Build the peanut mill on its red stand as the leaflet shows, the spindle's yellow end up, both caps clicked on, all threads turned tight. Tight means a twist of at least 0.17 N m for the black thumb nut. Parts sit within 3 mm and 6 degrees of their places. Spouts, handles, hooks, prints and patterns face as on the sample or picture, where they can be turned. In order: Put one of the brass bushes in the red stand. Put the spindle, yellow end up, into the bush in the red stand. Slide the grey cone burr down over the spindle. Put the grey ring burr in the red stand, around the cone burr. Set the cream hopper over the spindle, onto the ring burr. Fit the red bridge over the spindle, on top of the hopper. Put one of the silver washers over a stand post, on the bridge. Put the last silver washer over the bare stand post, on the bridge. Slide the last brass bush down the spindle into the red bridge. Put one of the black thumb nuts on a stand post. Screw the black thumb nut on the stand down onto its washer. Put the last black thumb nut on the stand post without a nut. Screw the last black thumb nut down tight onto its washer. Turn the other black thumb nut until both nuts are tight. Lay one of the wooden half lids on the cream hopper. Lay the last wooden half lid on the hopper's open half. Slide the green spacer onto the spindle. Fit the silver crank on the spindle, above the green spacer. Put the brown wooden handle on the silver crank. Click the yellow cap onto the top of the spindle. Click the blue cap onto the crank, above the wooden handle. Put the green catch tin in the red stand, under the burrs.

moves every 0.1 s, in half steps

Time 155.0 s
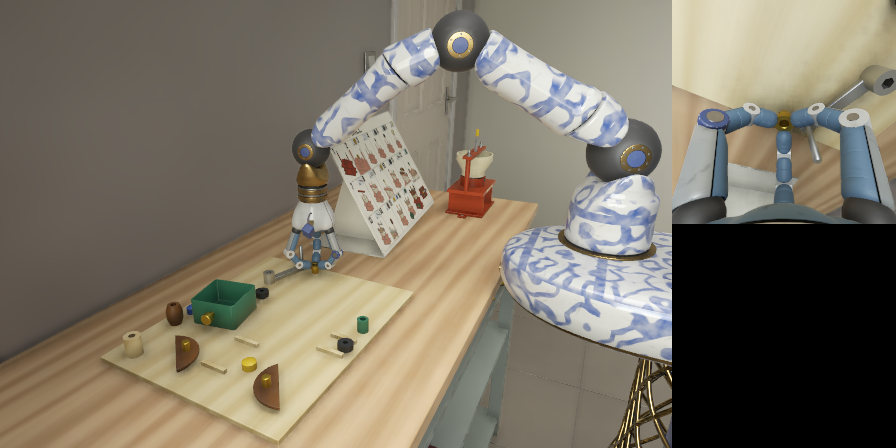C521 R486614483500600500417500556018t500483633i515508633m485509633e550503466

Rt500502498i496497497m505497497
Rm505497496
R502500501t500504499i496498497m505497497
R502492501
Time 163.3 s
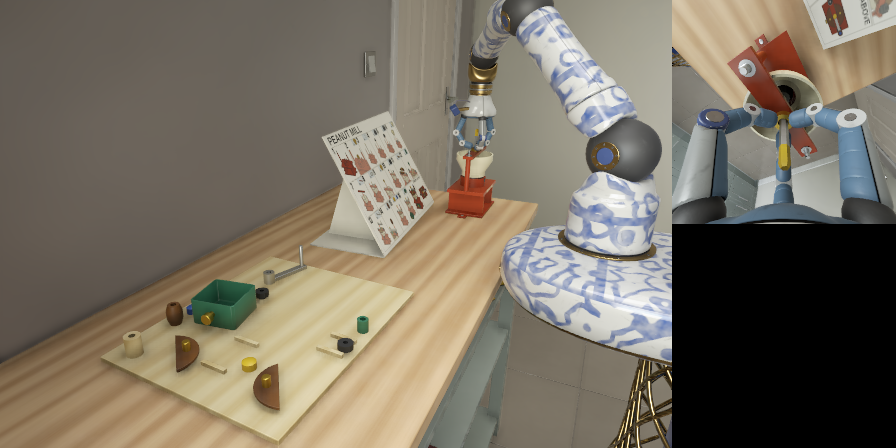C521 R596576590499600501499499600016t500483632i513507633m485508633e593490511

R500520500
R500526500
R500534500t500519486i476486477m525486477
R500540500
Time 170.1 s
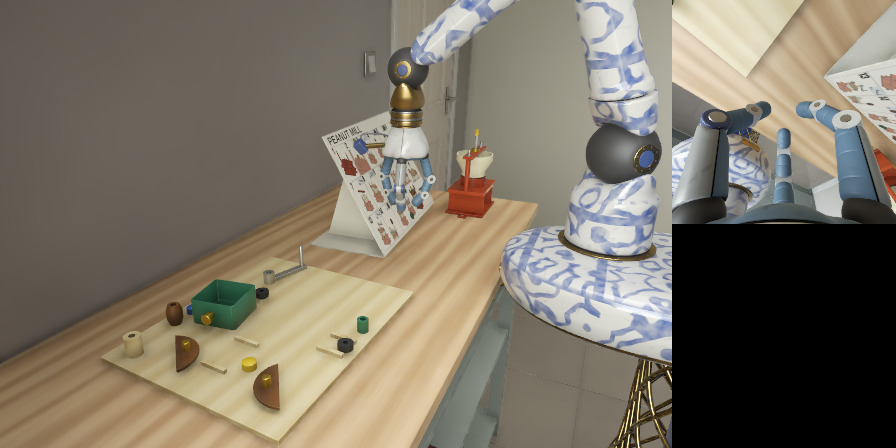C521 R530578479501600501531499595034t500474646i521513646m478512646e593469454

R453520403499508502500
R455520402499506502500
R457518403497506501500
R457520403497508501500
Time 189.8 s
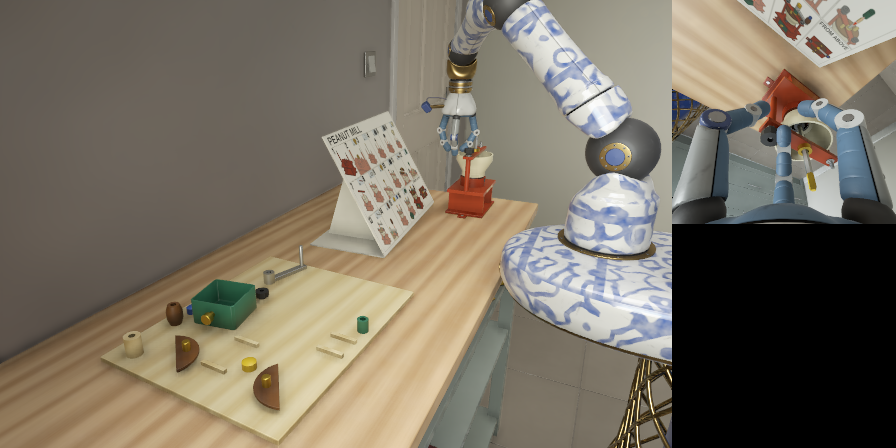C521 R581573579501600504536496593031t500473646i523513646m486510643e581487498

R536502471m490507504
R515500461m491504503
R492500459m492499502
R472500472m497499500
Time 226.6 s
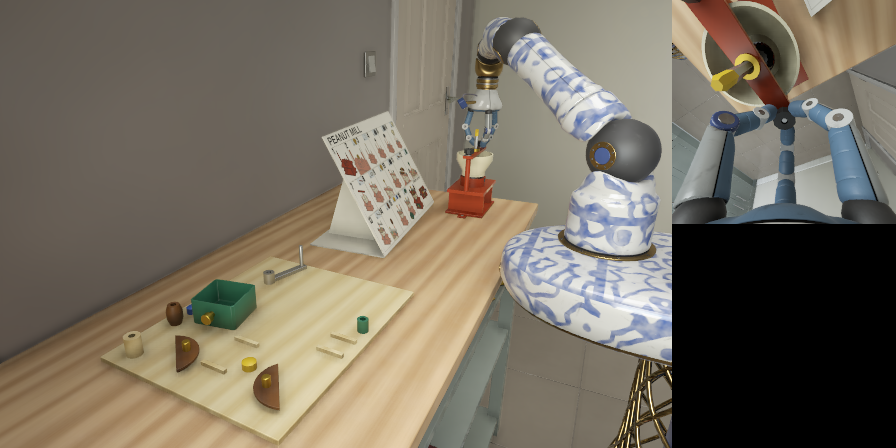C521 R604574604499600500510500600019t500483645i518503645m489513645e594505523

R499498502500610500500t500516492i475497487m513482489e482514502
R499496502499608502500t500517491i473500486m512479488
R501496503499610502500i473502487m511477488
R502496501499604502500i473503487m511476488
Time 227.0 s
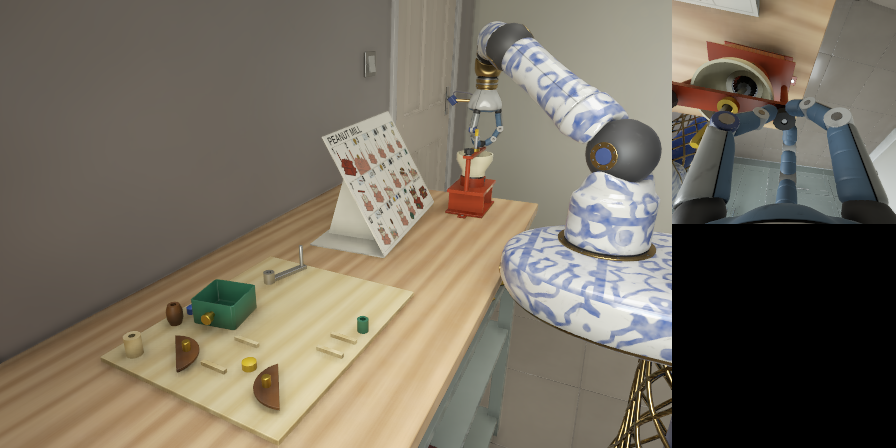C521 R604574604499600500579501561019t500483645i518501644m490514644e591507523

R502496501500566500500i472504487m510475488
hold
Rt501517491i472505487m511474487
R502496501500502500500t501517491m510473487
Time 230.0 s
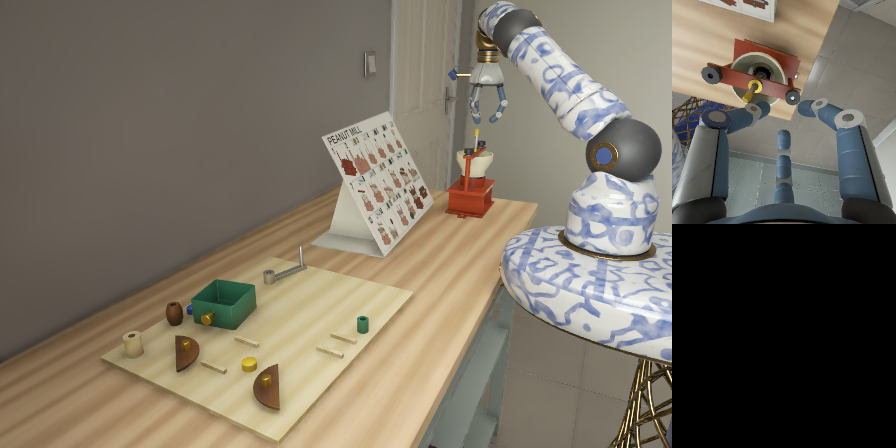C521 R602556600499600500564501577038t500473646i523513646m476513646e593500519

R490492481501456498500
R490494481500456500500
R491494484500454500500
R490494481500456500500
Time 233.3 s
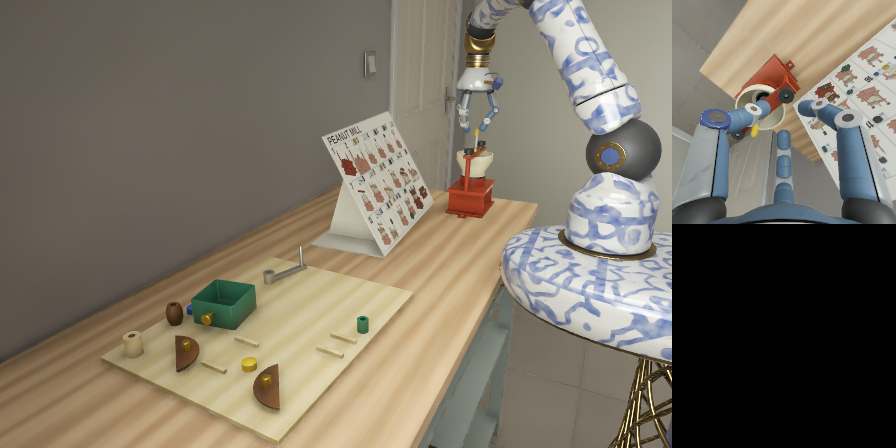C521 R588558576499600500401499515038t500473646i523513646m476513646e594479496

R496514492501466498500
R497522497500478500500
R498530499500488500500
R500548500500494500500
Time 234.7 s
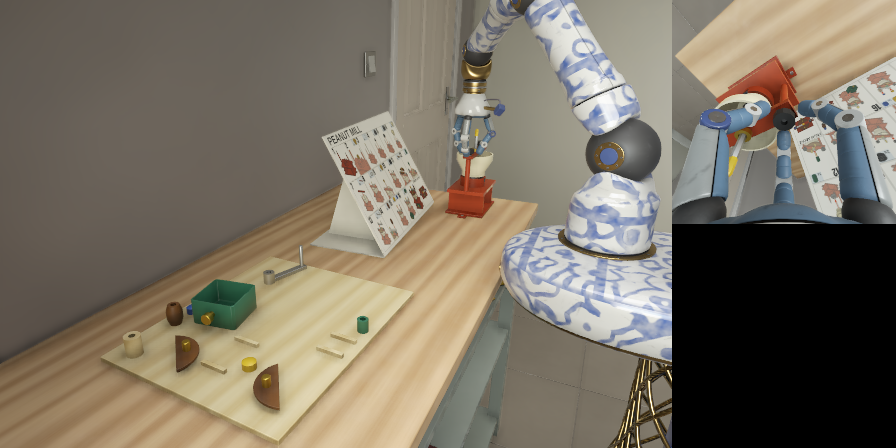C521 R588573576500600500400500499038t500473646i523513646m476513646e593481499

R500502500t500505500i496498500m504498500
hold
Rt500505500i496498500m504498500
Rt500504500i496498500m504498500
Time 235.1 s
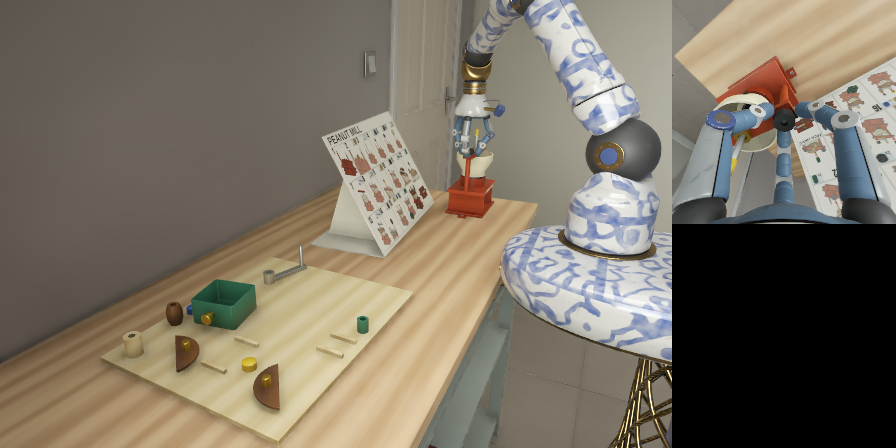C521 R588574576500600500400500499029t500479646i520511646m480511646e592481499

Ri496498500m504498500
Rt500503499i497498499m503498499
Rt500511495i487492493m512493493
Rt500517491i480488487m520489488
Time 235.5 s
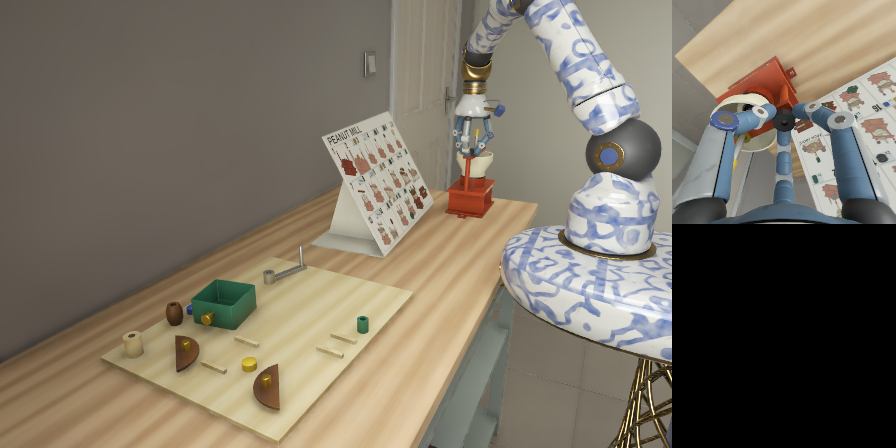C521 R588574576500600500400500499021t500482646i517509646m484509646e592481499

Rt500515492i481489488m518490489
R499498502500508500500i482491490m517490490
R499498502500546500500t500515492i481490489m518489489
R500498500500586500500t500517491i479490487m519488487
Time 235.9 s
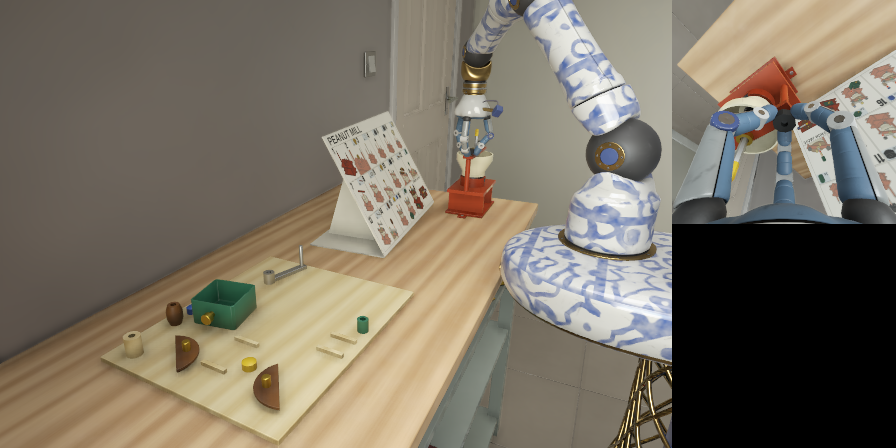C521 R588574576500600500401500514019t500483645i516508645m485510645e592482499

R500498500500606500500t500519490i475489484m522486485e472512496
R500498500499602502500t500521488i472488482m524484483
R499496502499564502500t500522487i470488480m525483481
R499496502500522500500i469492480
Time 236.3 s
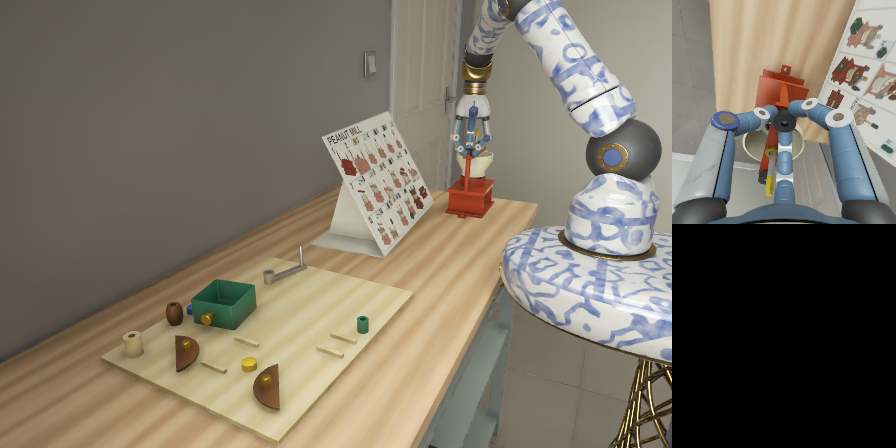C521 R588574575499600500431500572019t500484645i518503645m486510645e587484498

Rt500521488i468494481m524482482
Rt500520488i467495481m523481482
R499496502500506500500
R499496502500544500500i467497480
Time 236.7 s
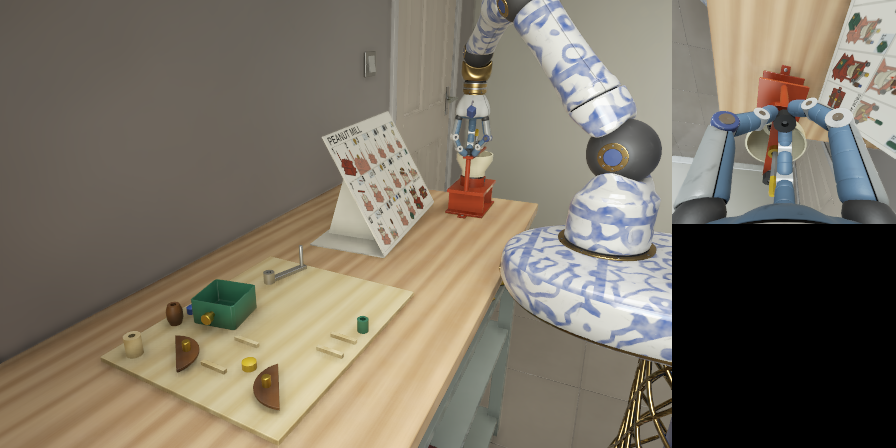C521 R588574575499600499434500575019t500484645i518503645m485510645e587484499

R499498502500586500500
R499496502501606498500t500519489i466500481m522481483e468514494
R499496504501600498500i465504481m521479482
R500496504502562501500
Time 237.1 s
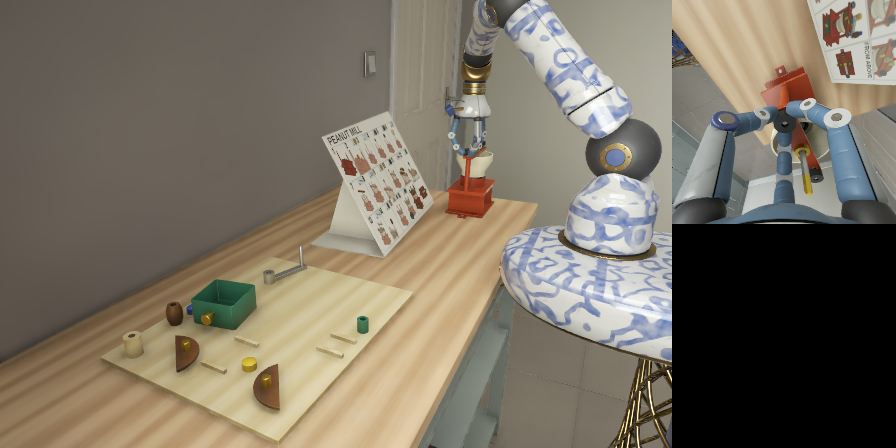C521 R587574575500600500497500600018t500484645i516503644m483509645e581487498

R503496503502522501500t501520488i467500481m526480480
R505498504500504500500t500521488i468497480m529482479
Rt500522487i469495480m531483478
R506498502500508500500
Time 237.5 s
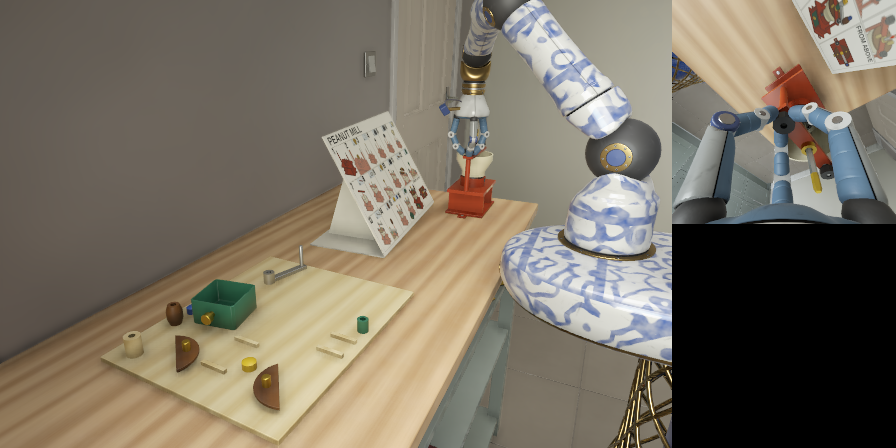C521 R587574575499600500507500600018t500484645i513507644m481507645e580487497

R506498502500544500500t500521487
R506498502500584500500e476518502
R506498502497604501500
R507498503497602501500
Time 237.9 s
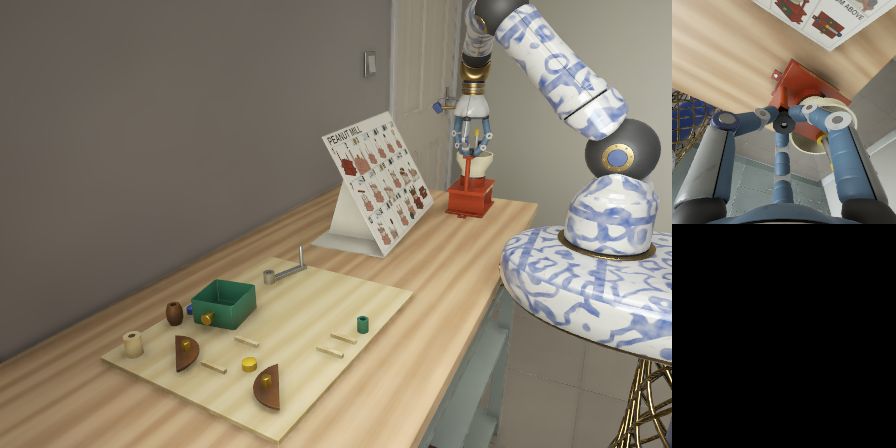C521 R587574576499600500557500582018t500484645i514507644m481508645e576490497

R506498500500564500500
R507498498500524500500
R507496498
Rt500520488m533483476
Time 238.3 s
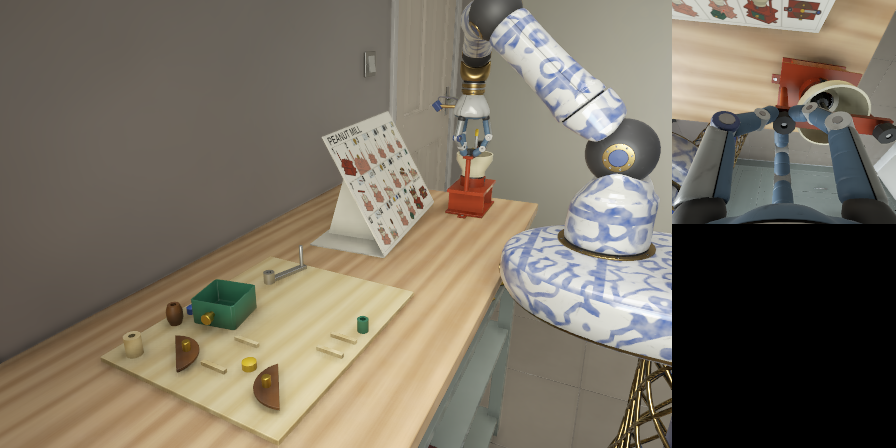C521 R587574576499600500578500563018t500484644i513507644m481507645e574491497

R507496498500506500500
R507496498500546500500m532484477e485512501
R507496498498586499500
R507496498498604499500t500520489i468496480m532482476
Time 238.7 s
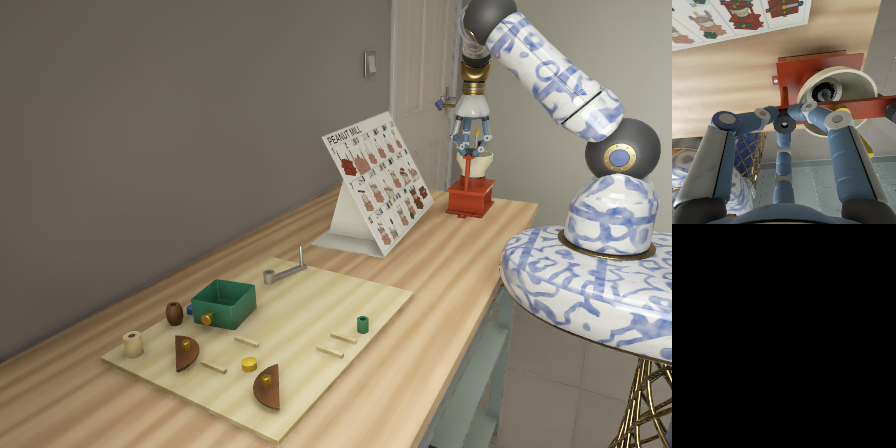C521 R587574576500600500594500533018t500485644i515505644m483510645e571494497

R505496498500600500500
R505496498500564500500t500519489i467499480m530478475
Ri467500481m527476477
Rt500518490i468502482m525474478
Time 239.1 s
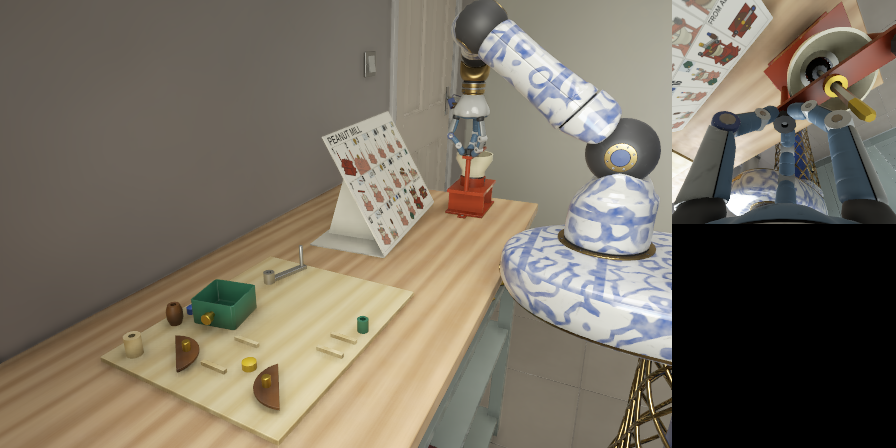C521 R587574576500600500599500486018t500485645i515504644m486514645e568497498

hold
R503496497502508501500t500517490i468504483m523474479
R503496497499546502500e487514500
R503496497499580502500i469504484m522473479
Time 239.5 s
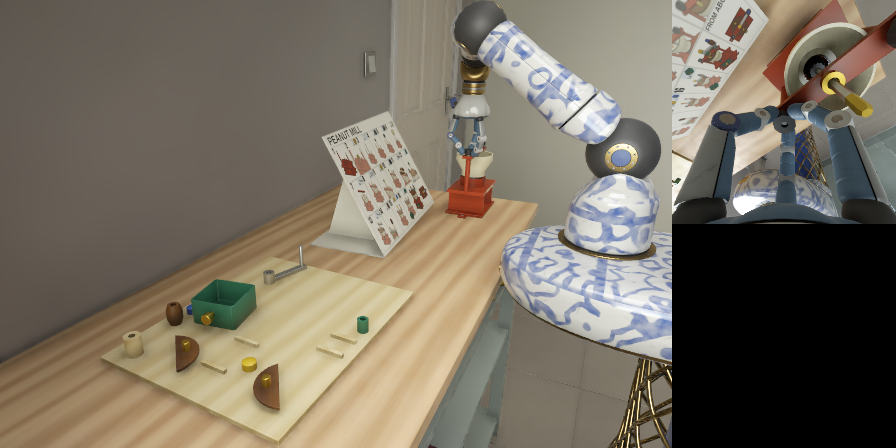C521 R587574576500600500596500473019t500484645i515505644m486516645e567499498

R501496496499562502500i470504484m521471479
Rt500518490i472504485m520468479
R498498493500506500500t500519489i475499486m520468478
R498496495500502500500
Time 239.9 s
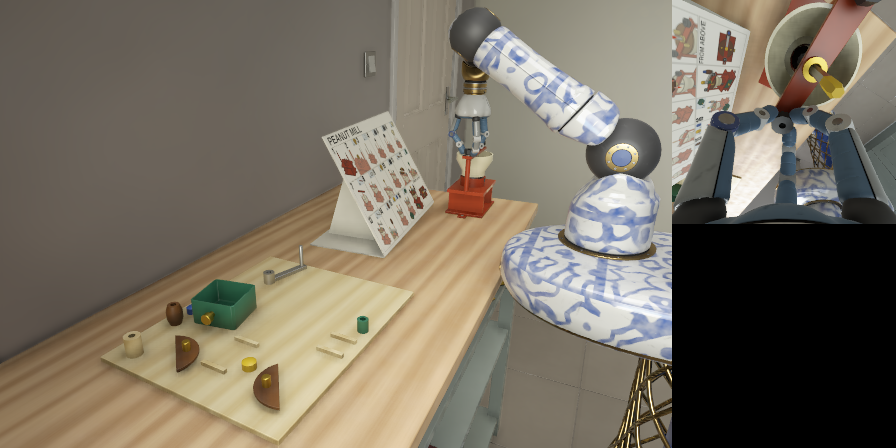C521 R588574576500600501585500448018t500483645i510510644m487515645e565501498

Rt500521488m519469479
R496498494499504502500
R496498494499538502500i479496488m522470478
R494496493497580501500
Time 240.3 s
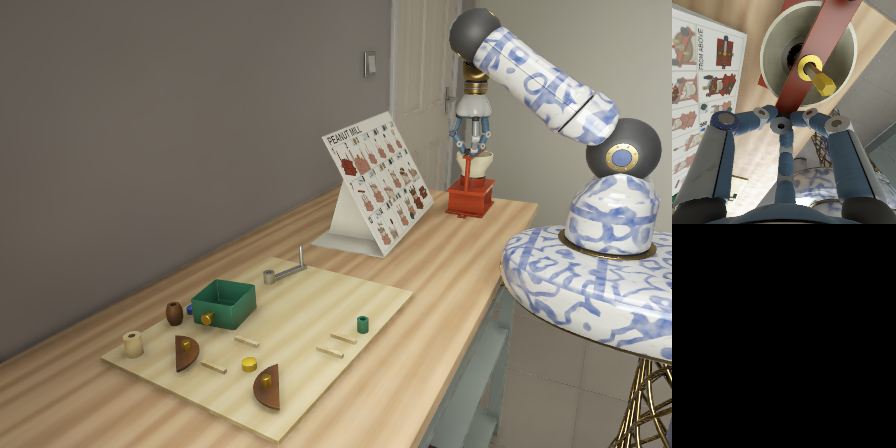C521 R589574577500600501582501442018t500483645i508512643m484513645e565501498

R494496493498600499500t500522487i481496489e477530500
R493498495500600500500e477532500
R493498497499566502500i480498488m518467478
Rt500521488i483496490m513466480
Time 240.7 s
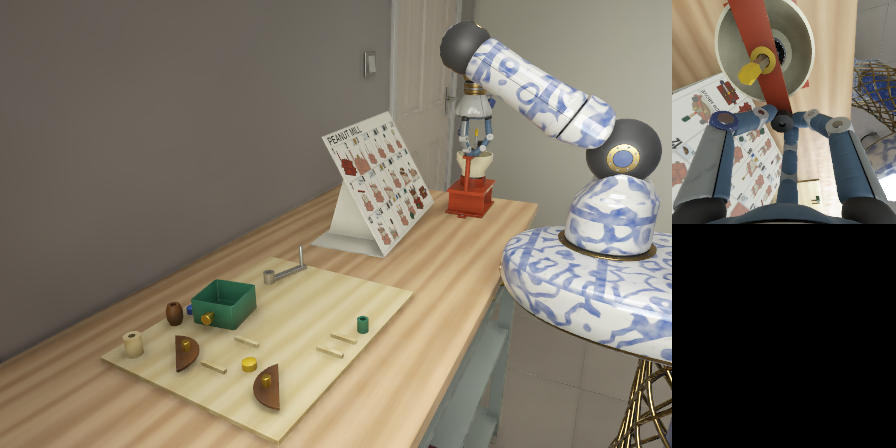C521 R588574575500600501524501403018t500482645i507514643m492515644e561507499

Rt500521489i488493493m511466482
Ri490492494m511467482
R495496502500500500500t500517491i493494495m515475484
Rt500507497i497498498m506491495
Rt500499500i500501500m499500500
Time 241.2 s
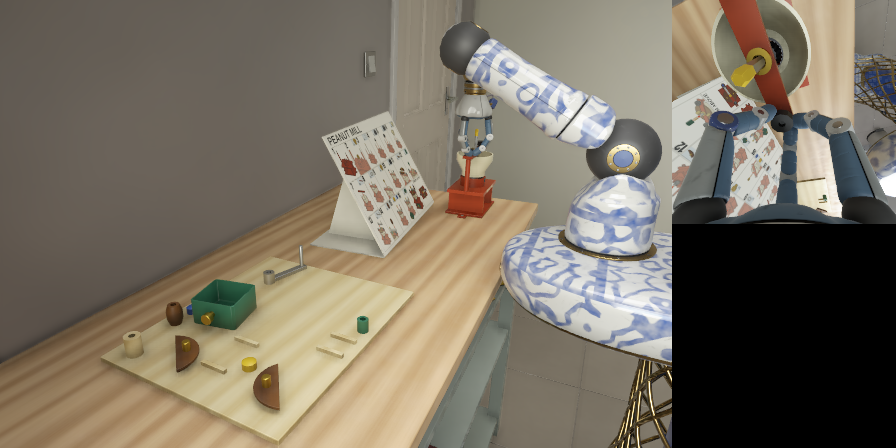C521 R588574575500600501522501402019t500482646i507515643m491515644e561507498

Ri500501500m498500500
R496498500t500498500i500500499m498499500
Rt500498500i501500499m498499500
Rt500495500i505501499m494500500
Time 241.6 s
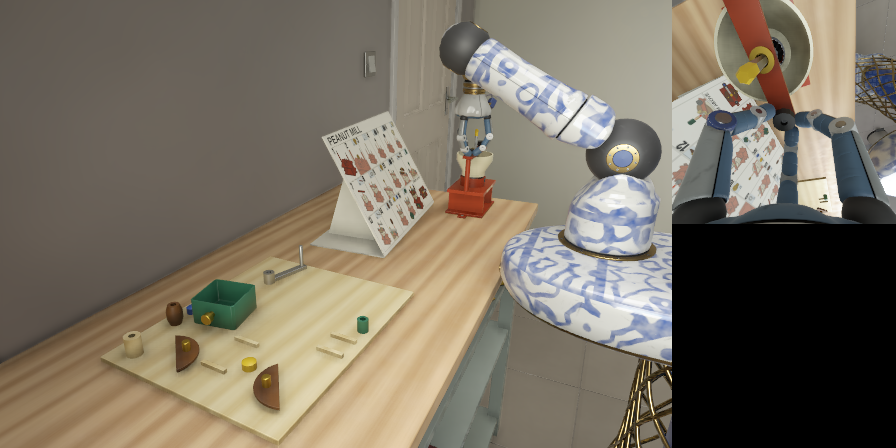C521 R588573576500600501522501402025t500480646i510517644m489518644e561507498

Rt500495500i509501501m491500501
Rt500496501i512499502m490497502
Rt500497501i509497503
R500500500500496500500
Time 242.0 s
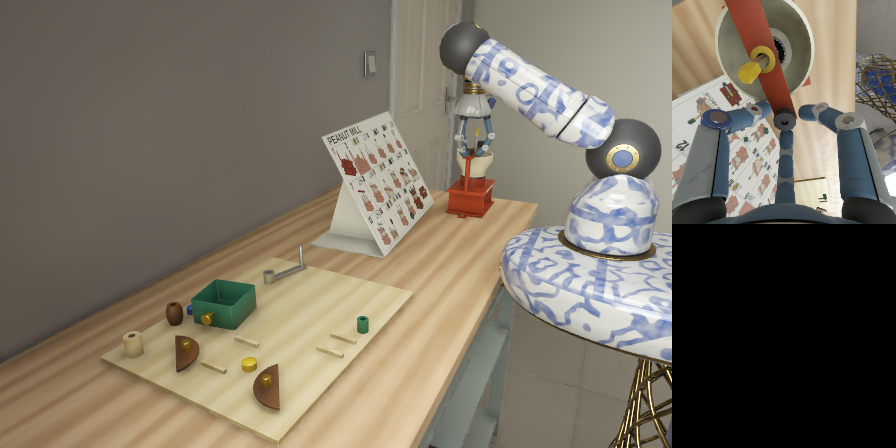C521 R588573576500600501522501403035t500475646i519517645m480515646e561507499

R500500500500466500500i502498501
R502500501500430500500m499499500
R503500499501412498500e513480499
R501498498501408498500
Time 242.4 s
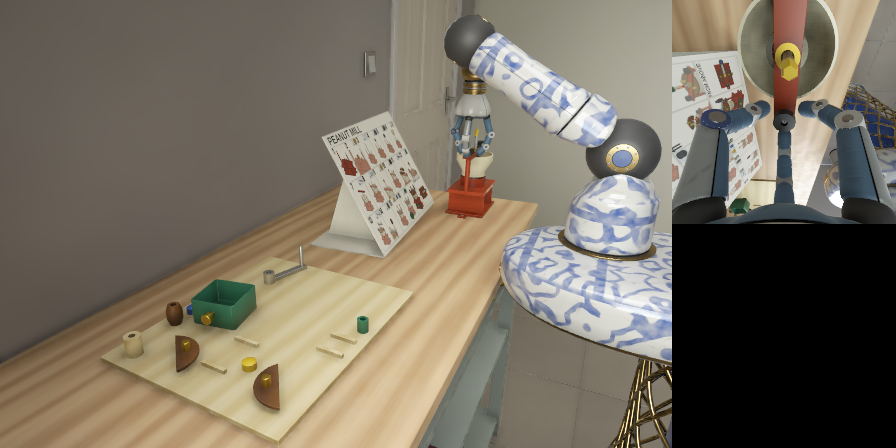C521 R588574576500600500562500421037t500473647i523514647m477514646e563503498

R500498500500408500500
R502498501500408500500e520476499
R500500500502408501500
R498500499502410501500
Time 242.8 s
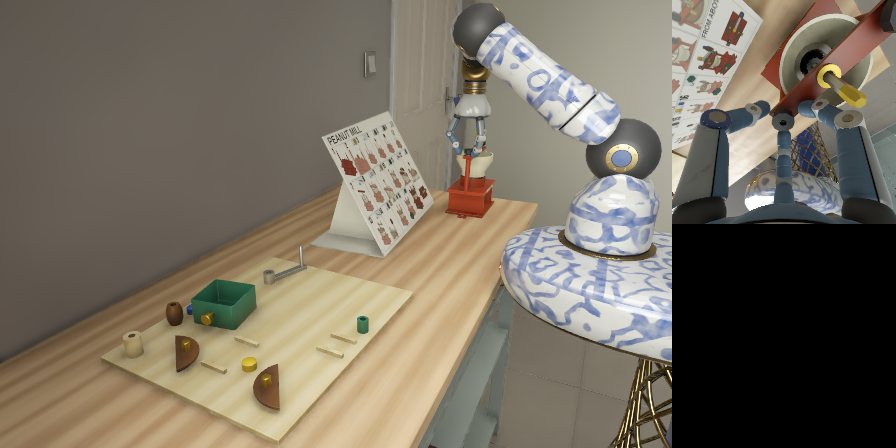C521 R588574576500600500598500480037t500473647i523514647m477513646e568498498

R500500500500408500500i501499500e520480499
R502500501500408500500
R500500500500410500500
R500500500502412501500
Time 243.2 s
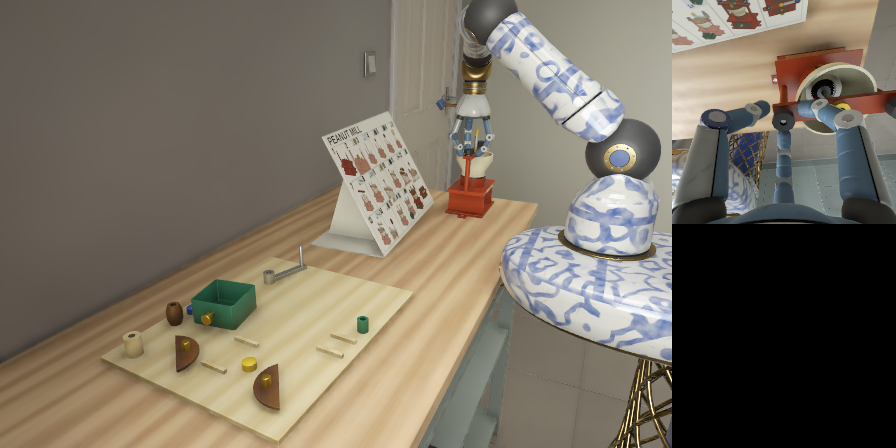C521 R588574576499600500588500548037t500473647i523513646m477513646e573493497

R500500500500444500500
hold
R500498500500498500500
Rt500502500i498499500m501499500
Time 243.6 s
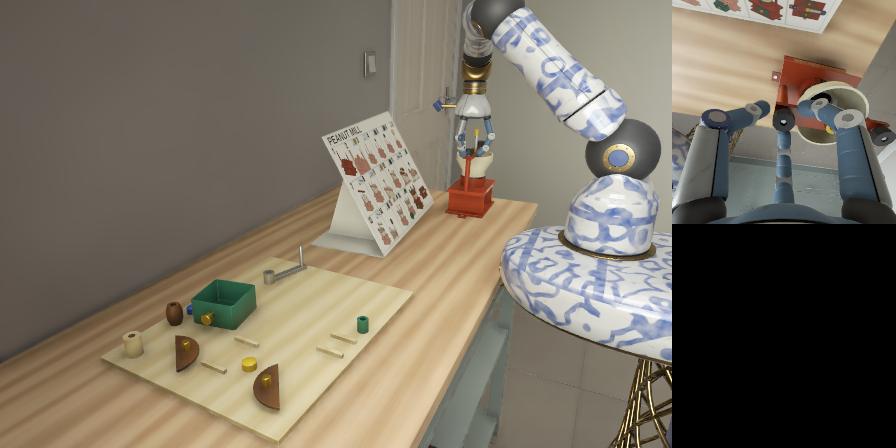C521 R588573576499600500573500568037t500473647i523513647m477513646e575491497

Rt500505500i496498500m504498500
Rt500505500i496498500
Rt500505500i496498500m504498500
Rt500505500i496498500m504498500
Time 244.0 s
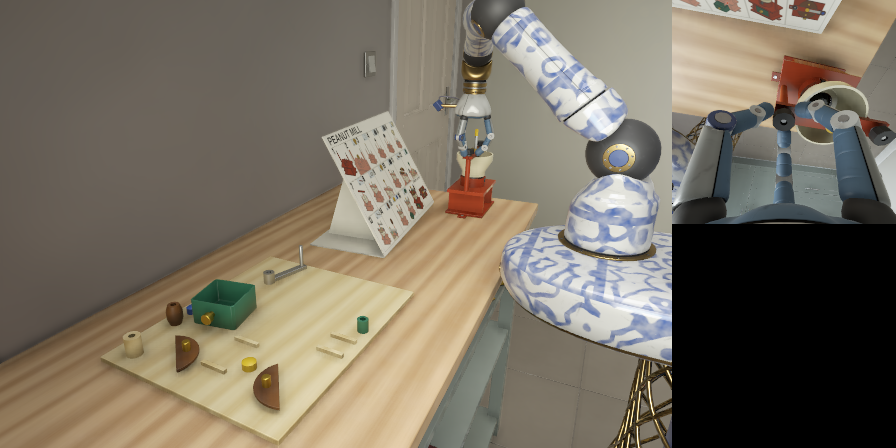C521 R588573576499600500574500568028t500479647i520511647m481511646e575491497

Rt500501500i498499500m501499500
Rt500507497i491495496m508495496
Rt500514493i483490491m516490491
R500500500500504500500t500513494i485492492m515491492
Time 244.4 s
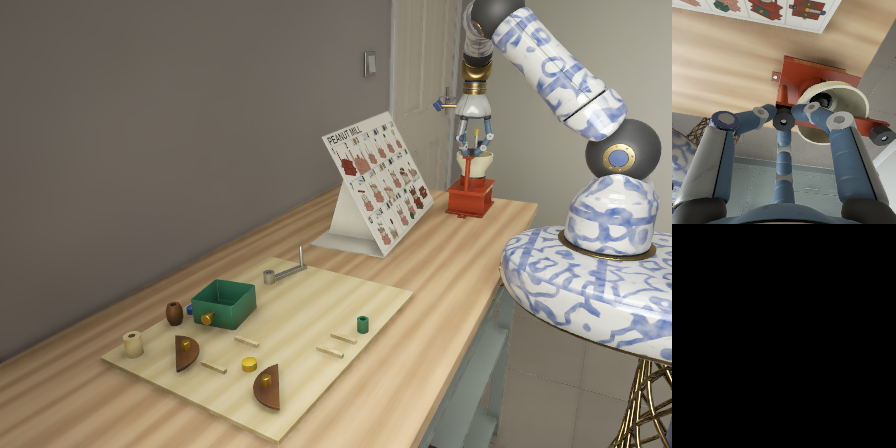C521 R588574576499600500574500567020t500482646i515509646m484510645e575491497

R500500500500542500500t500514493i483490490m517490490e483514500
R500500500500584500500
R499498502500604500500t500515492i481491489m516488490
R499498502500608500500t500517491i477493487m516484489
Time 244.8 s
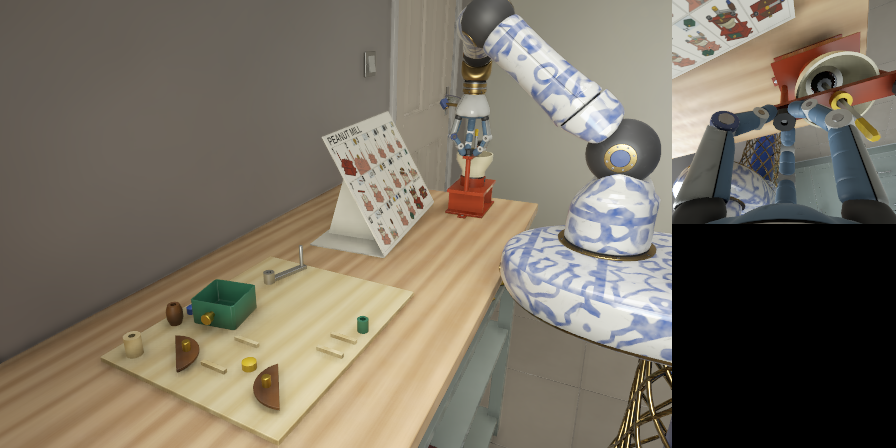C521 R588574576499600501599501512019t500483645i517503645m488514645e571495497

R502498501498610499500t500516492i477496488m514482489e471530502
R501498498500604500500t500514493i479502491m511479490
R502498501500568500500t500516492i475504489m509475489
R503496499500528500500t500517491i474506489m508471488
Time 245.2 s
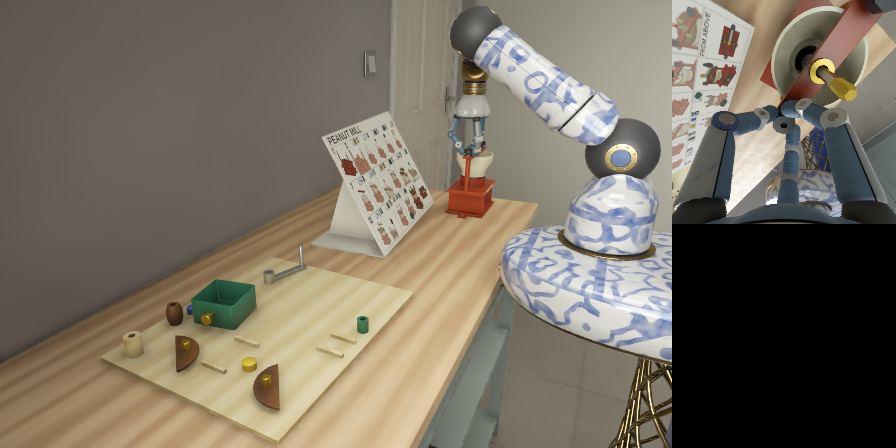C521 R588574576500600500588501453017t500484645i514497643m492518644e566500498

R501496496500506500500i477510491m507469487
Rt501514493i480513493m505470489
Rt501511495i485511496m508479492
Rt500504499i496501499m504493498
Rt500499500i500500499m501500500
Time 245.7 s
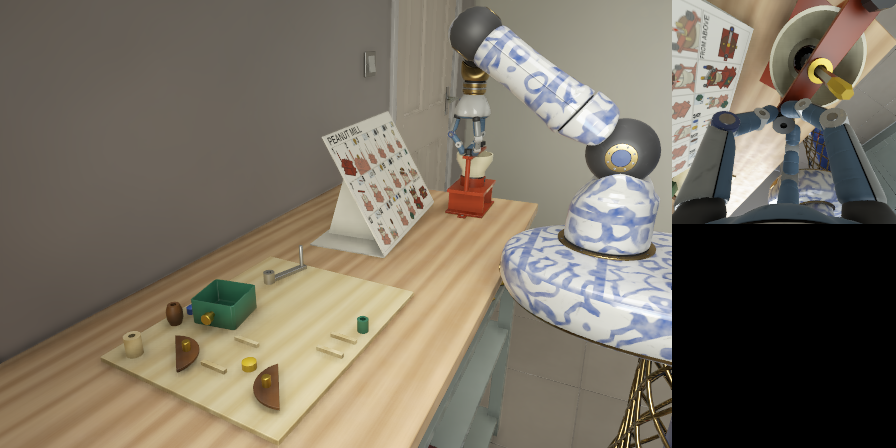C521 R588574576500600501588501453018t500484645i515497643m492518644e566500498

Ri500501500m499500500
Rt500499499i500502499m497500500
Rt500499499i500503500m496500500
Rt500495500i504506501m493501501
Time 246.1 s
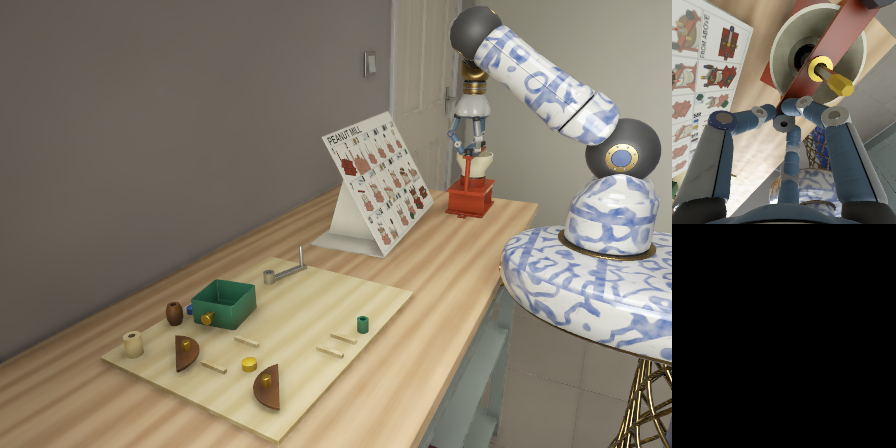C521 R588574576500600501588501452023t500481645i518496643m491519644e566500498

Rt500493501i506511502m490498502
Ri508513503m491496502
Ri503512502m493495501
Rm496496501
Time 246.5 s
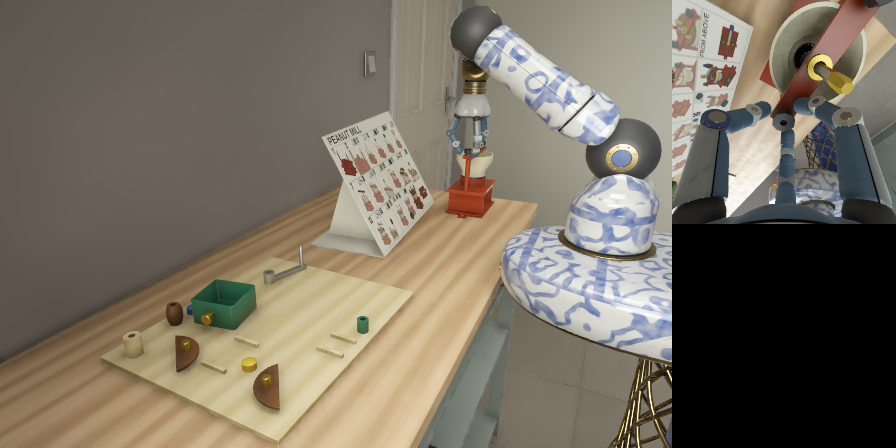C521 R588573576500600501588501452035t500474646i524510646m481516646e566500498

R500492500i499503501m497498501
R500482500
R501470498i499500500
R500460500
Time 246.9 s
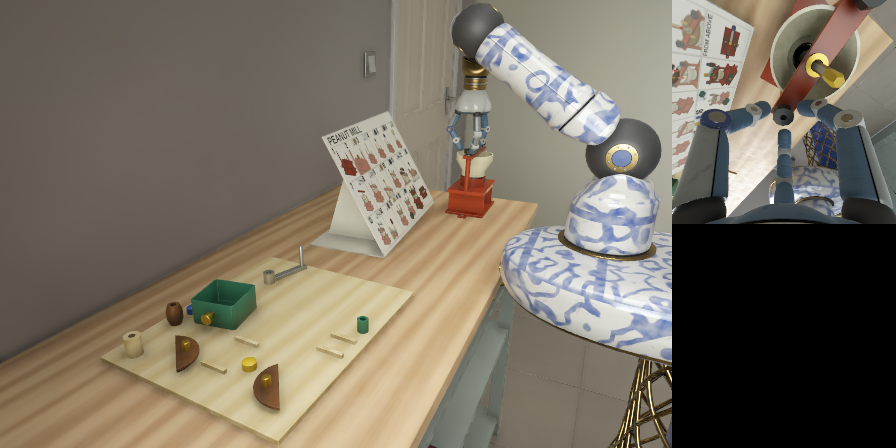C521 R588570576500600501588501452036t500474646i523513647m478514647e567498497

R500464500e503494497
R500476500
R498488499
hold
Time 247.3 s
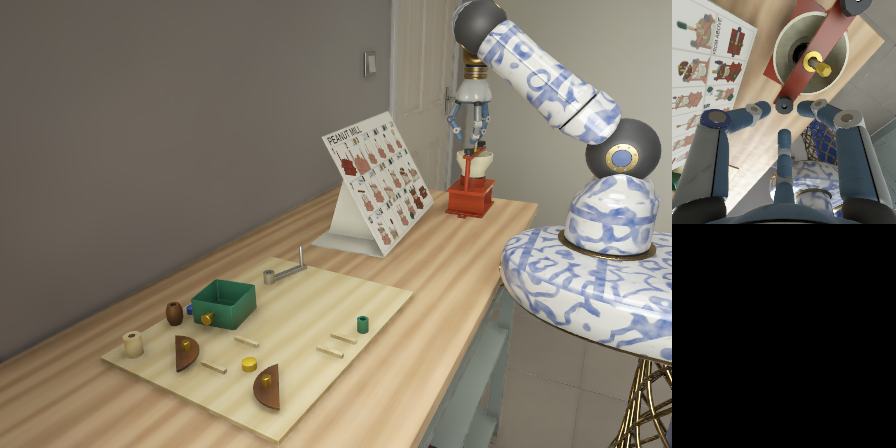C521 R588564576500600501588501453036t500474646i523513646m478514647e567497496

hold
hold
B500502500
B500509500
R500498500 B500520500
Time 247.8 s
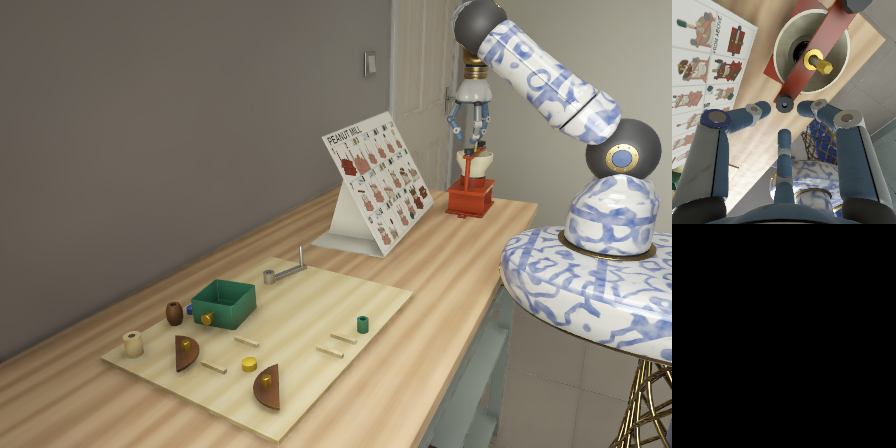C521 R587564575500600500588501453036t500474646i523513646m478514647e567497495

B500530500
B500539500
B500545499
B500549499
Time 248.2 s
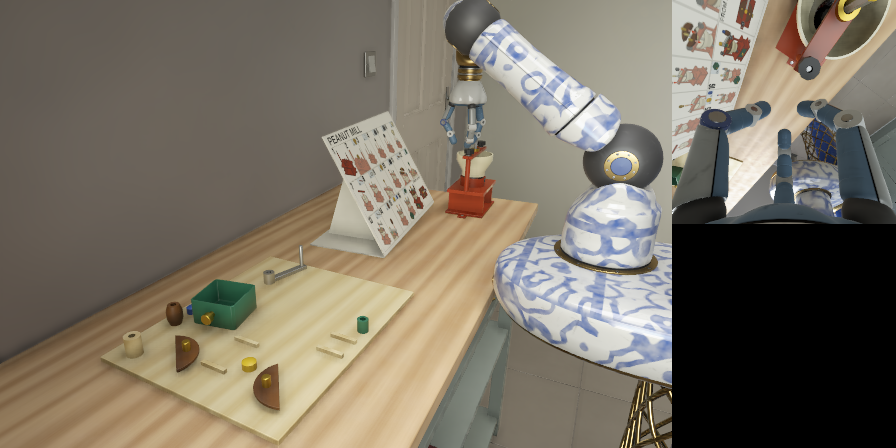C521 R579564561500600500588501453036t500474646i523513646m478514647e559497481

B499549500
B499548500
B500543500
B500538500
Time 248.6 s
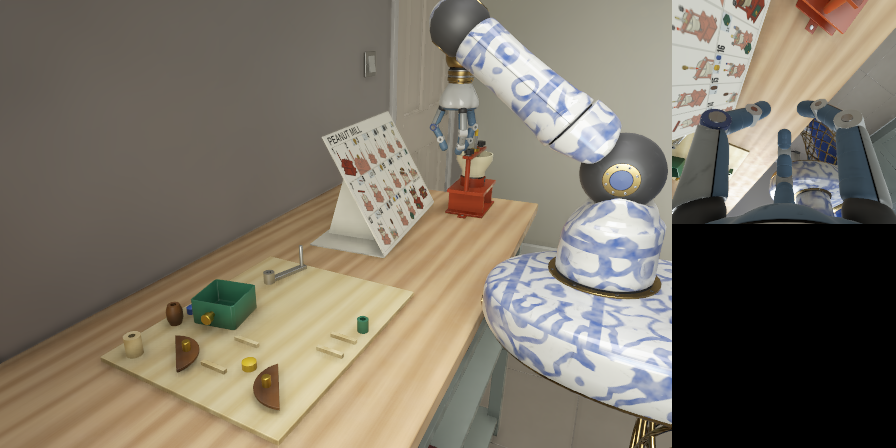C521 R569564542500600501588501452036t500474646i523513646m478514647e549497463

B500529500
B500519499
hold
hold
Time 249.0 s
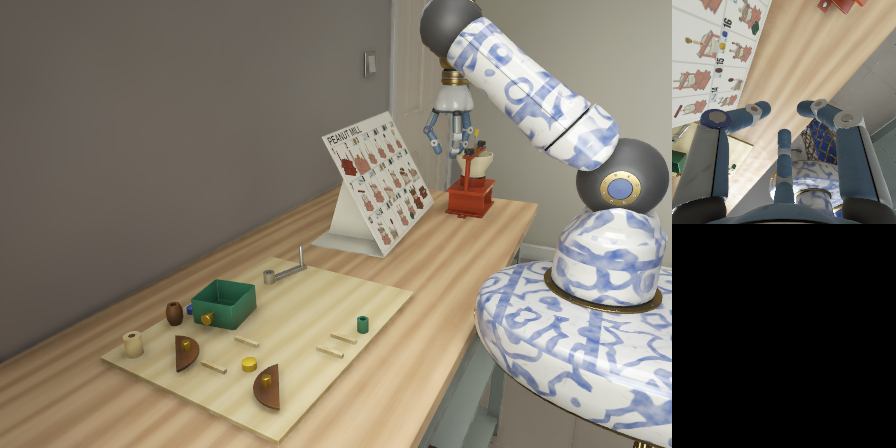C521 R565564534500600501588501452036t500474646i523513646m478514647e544497455

hold
hold
hold
R494500493500498500500t500504500i497498500m503498499
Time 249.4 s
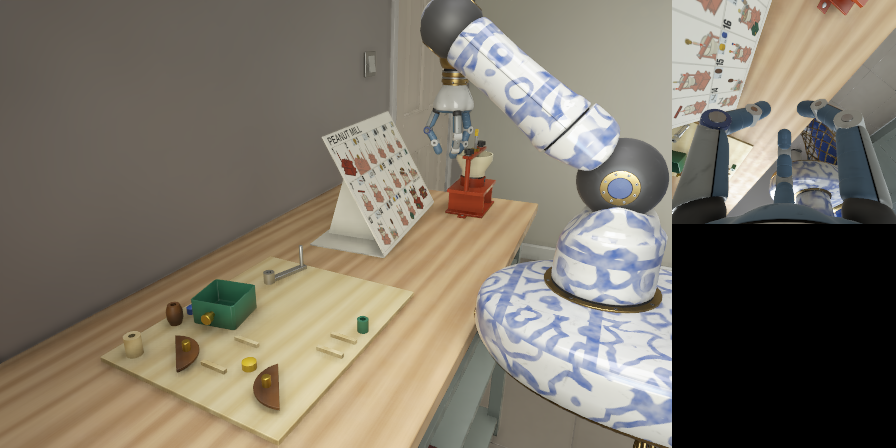C521 R565564535500600501588501452036t500474646i523513646m478514647e544497456

R485502482500492500500t500507498i491495497m510494496
R470504465500486500500t500501500i499500500m502498500
R455506449500480500500t500504499i494497498m506496498
R442510433500474500500t500514494i483490491m516490491
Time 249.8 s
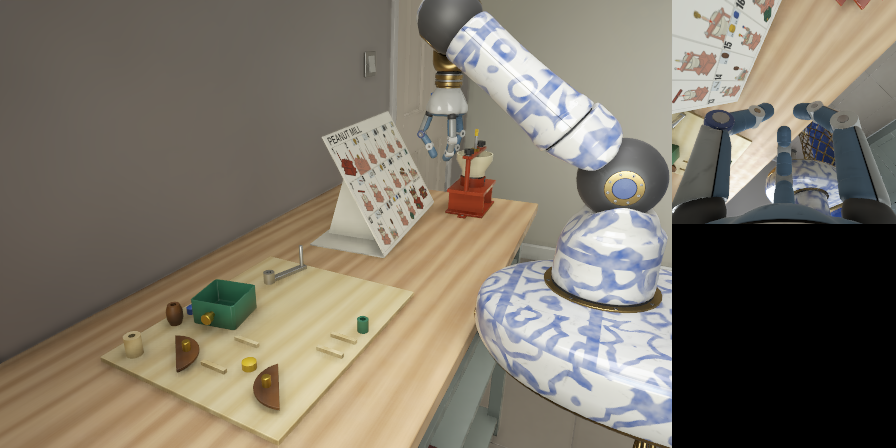C521 R559565528500600501592501461025t500478645i518510645m483510645e542494448

R432512424498472499500t500501500i498499500m502498500e478484421
R427512422498470499500t500495503i507504504m493504504e481488420
R427512422500468500500t500491504e487488420
R427512420498466499500
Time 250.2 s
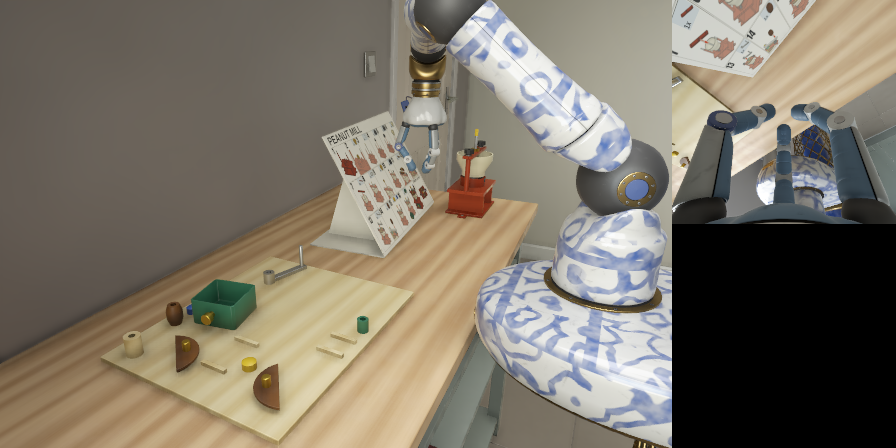C521 R543568511500600501599501483024t500479646i517510646m484509646e538491430

R427512420498468499500i502501500
R426514423497470501500m499501500
R424514423497468501500
R422514422500468500500e500502438
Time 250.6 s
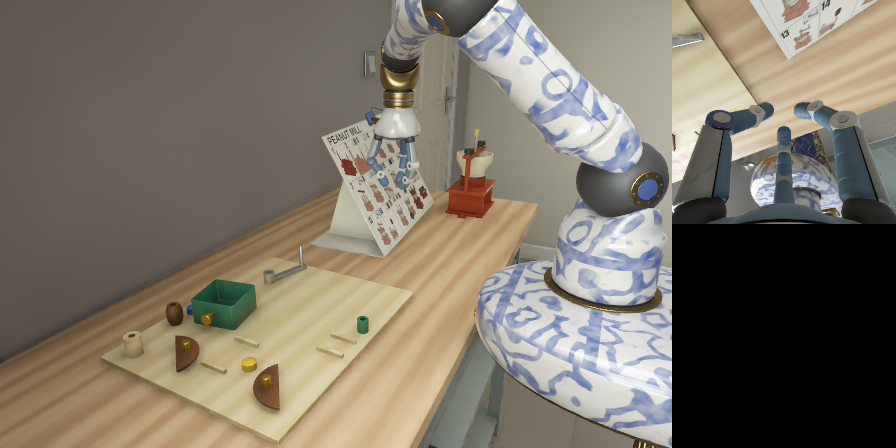C521 R526571493500600500600500508028t500478646i519511646m481511647e538489414

R424512423500468500500e498506442
R424514425497468501500
R424514425497468501500
R424514425500468500500
